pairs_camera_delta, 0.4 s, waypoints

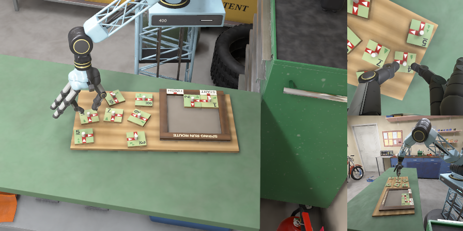R -329 -33 1708, -2 81 58, -92 21 -32, 29, tips 0 -27 176, 30 125 157, 0 25 178, -30 123 158. Base. Camera 1320, 7 -68 -73

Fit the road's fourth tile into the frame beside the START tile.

position x=+0 y=+12 z=+13 rotation rx=+0.0 ry=+0.1 rz=+0.0 grip=-9 thumb thumb_x=+0 thumb_y=+4 thumb_z=+0 index index_x=+0 index_y=+0 index_z=+0 middle middle_x=+0 middle_y=-6 middle_z=+0 ring ring_x=+0 ring_y=+1 ring_z=-1 | base forward=+0 left=+0 turn_left=+0.0
